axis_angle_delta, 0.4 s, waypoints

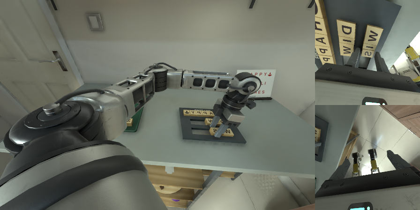R 387 -116 184, 0 0 -100, 0 -100 0, 110. L 468 146 37, -16 3 -99, -68 -73 9, 44. Base. Head 52 37. Camera 93 68 390, 49 63 -61, 79 -62 0

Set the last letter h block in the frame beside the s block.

left position: -0.9 1.3 3.2; rotation: 0.16 -0.13 0.98 2.1
base: 0.0 0.0 0.0
